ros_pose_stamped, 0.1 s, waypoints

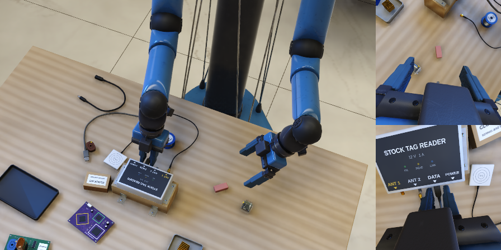R 559 -172 69, 17 -3 -99, -18 -98 0, 21. L 557 116 125, 15 -56 -82, -97 -25 -1, 94. Base. Camera 1398 35 1495, -57 -7 -82, -19 98 5
right_pose: {position: {x: 0.5591, y: -0.1720, z: 0.0686}, orientation: {x: 0.992, y: -0.092, z: 0.086, w: 0.007}}
right_gripper: {position: 0.0207}
left_pose: {position: {x: 0.5570, y: 0.1163, z: 0.1255}, orientation: {x: 0.754, y: -0.583, z: 0.241, w: 0.182}}
left_gripper: {position: 0.0940}
base: {forward: 0.0000, left: 0.0000, turn_left: 0.000}

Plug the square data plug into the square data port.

right_pose: {position: {x: 0.5593, y: -0.1722, z: 0.0684}, orientation: {x: 0.992, y: -0.088, z: 0.088, w: 0.007}}
right_gripper: {position: 0.0212}
left_pose: {position: {x: 0.5570, y: 0.1162, z: 0.1255}, orientation: {x: 0.754, y: -0.583, z: 0.241, w: 0.182}}
base: {forward: 0.0007, left: -0.0001, turn_left: 0.000}
